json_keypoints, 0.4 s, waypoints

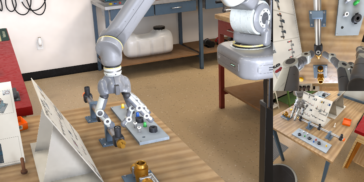R 589 69 130, 0 0 -100, -100 -3 0, 24, tips 0 -25 176, 30 119 162, 0 22 178, -30 113 167. Base. Camera 786 1535 735, -17 -93 -32, -98 21 -7
{"arm": {"points": [588.3, 68.2, 249.7, 610.5, 69.3, 129.7, 566.6, 67.8, 129.7], "thumb": [0.0, -25.2, 176.3], "index": [30.3, 118.9, 161.7], "middle": [0.0, 22.0, 178.5], "ring": [-30.3, 113.2, 166.6]}, "base": [0.0, 0.0, 0.000]}

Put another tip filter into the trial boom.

{"arm": {"points": [586.9, 65.8, 260.3, 609.0, 67.1, 140.3, 565.2, 65.4, 140.2], "thumb": [0.0, -24.7, 176.3], "index": [30.3, 124.6, 157.2], "middle": [0.0, 22.9, 178.5], "ring": [-30.3, 124.3, 156.8]}, "base": [0.2, 0.0, 0.000]}
